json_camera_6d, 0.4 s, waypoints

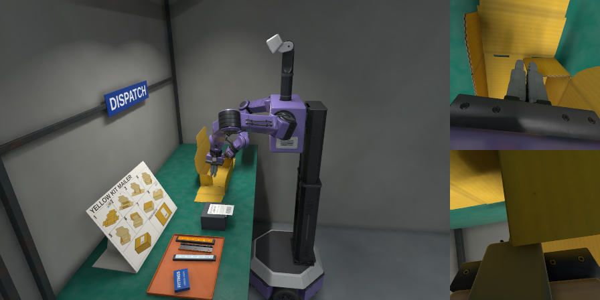R -43 67 1768, -74 57 36, -16 38 -91, 2. L -66 138 1517, -11 91 41, -97 -19 17, 7. Base. Camera 797, -3 -92 -38
{"right": {"position": [-0.043, 0.067, 1.768], "rotation": [0.654, 0.732, 0.191, -0.157, 0.378, -0.912], "gripper": 0.002}, "left": {"position": [-0.066, 0.138, 1.517], "rotation": [-0.230, 0.377, -0.897, -0.967, -0.193, 0.167], "gripper": 0.007}, "base": [0.000, 0.000, 0.000]}

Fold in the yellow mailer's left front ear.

{"right": {"position": [-0.045, 0.078, 1.772], "rotation": [0.664, 0.722, 0.194, -0.146, 0.380, -0.914], "gripper": 0.000}, "left": {"position": [0.020, 0.150, 1.475], "rotation": [-0.444, 0.354, -0.823, -0.896, -0.143, 0.421], "gripper": 0.009}, "base": [0.000, 0.000, 0.001]}
